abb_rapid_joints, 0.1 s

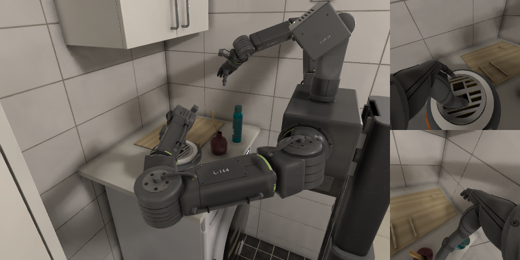R joints -6 134 21 126 -90 69 -59, 464 -302 1217, 29 18 -94, 51 -86 0, 81, tips 12 -31 89, 18 110 90, 4 110 91, -10 111 87, -26 105 70. L joints 83 46 -79 121 57 -63 88, 505 38 1084, -1 -48 -87, -100 4 0, 39, tips 13 -4 104, 13 -75 105, 5 -36 60, -9 -34 53, -18 -33 48. Torso joints 762. Base. Camera 66 705 1538, 42 -78 -46, -89 -46 -3
T_ROB_R: MoveAbsJ [-5.5,133.8,21.4,125.9,-90.2,68.9,-59.2], vmax, fine, tool0;
T_ROB_R: g_MoveTo 80.6;
T_ROB_R: Set_thumb [12.5,-30.9,89.2];
T_ROB_R: Set_index [17.9,110.2,89.5];
T_ROB_R: Set_middle [3.7,110.2,90.9];
T_ROB_R: Set_ring [-10.4,110.8,87.4];
T_ROB_R: Set_little [-26.0,105.4,69.6];
T_ROB_L: MoveAbsJ [82.9,45.8,-79.5,121.0,57.0,-62.6,88.4], vmax, fine, tool0;
T_ROB_L: g_MoveTo 39.1;
T_ROB_L: Set_thumb [12.6,-4.0,104.4];
T_ROB_L: Set_index [12.8,-75.0,105.1];
T_ROB_L: Set_middle [5.2,-36.3,60.3];
T_ROB_L: Set_ring [-8.6,-34.4,53.4];
T_ROB_L: Set_little [-18.2,-33.2,48.2];
Set_torso [761.6];
Set_base [0.0,0.0,0.0];

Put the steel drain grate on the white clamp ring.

T_ROB_R: MoveAbsJ [-5.4,133.8,21.4,125.9,-90.2,68.9,-59.2], vmax, fine, tool0;
T_ROB_R: Set_thumb [12.4,-31.0,89.1];
T_ROB_R: Set_ring [-10.4,110.3,87.6];
T_ROB_R: Set_little [-26.2,105.4,69.4];
T_ROB_L: MoveAbsJ [84.6,53.2,-73.3,129.1,64.2,-61.2,91.3], vmax, fine, tool0;
T_ROB_L: g_MoveTo 39.5;
T_ROB_L: Set_thumb [12.5,-3.7,104.1];
T_ROB_L: Set_index [12.9,-75.1,105.0];
T_ROB_L: Set_middle [4.7,-36.4,62.0];
T_ROB_L: Set_ring [-8.6,-34.4,54.5];
T_ROB_L: Set_little [-17.6,-33.2,48.5];
Set_base [0.2,0.0,0.0];
